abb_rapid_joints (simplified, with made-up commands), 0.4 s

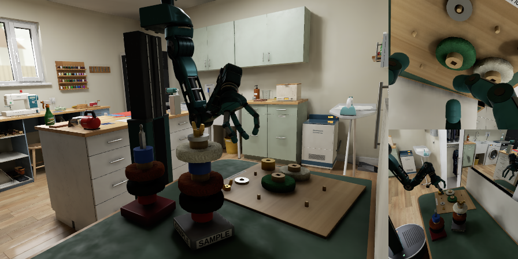R joints 30 17 124 -38 -107 -105, 431 -268 172, 44 -17 -88, 45 89 5, 49, tips 0 -62 153, 7 4 153, -24 14 152. Torso joints 739. Base. Camera 585 -1089 352, -38 91 -18, 92 38 -5
MoveAbsJ [30.5,16.9,124.2,-37.6,-107.1,-105.4], v10, fine, tool0;
g_MoveTo 48.9;
Set_thumb [0.0,-62.2,153.0];
Set_index [7.5,4.3,152.8];
Set_middle [-23.7,13.7,152.2];
Set_torso [739.1];
Set_base [0.0,0.0,0.0];

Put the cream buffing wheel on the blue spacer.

MoveAbsJ [14.6,22.0,107.0,-47.3,-107.3,-86.1], v300, fine, tool0;
Set_thumb [0.0,-61.9,153.0];
Set_index [7.3,4.4,152.8];
Set_middle [-24.3,14.1,152.6];
